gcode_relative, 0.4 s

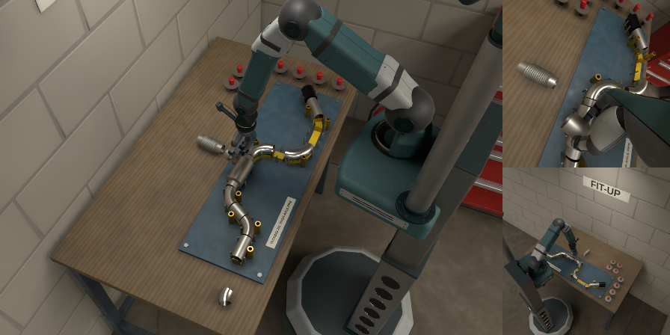R 512 107 970, 12 59 -80, -15 -78 -60, 18, tips 15 23 124, 15 68 125, 7 45 63. Base. Camera -69 853 2162, 34 -49 -80, -82 -57 0

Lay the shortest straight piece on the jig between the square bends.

G91 G1 X-53.0 Y-92.5 Z-0.4 A0.0 B0.0 C13.4 S3.2
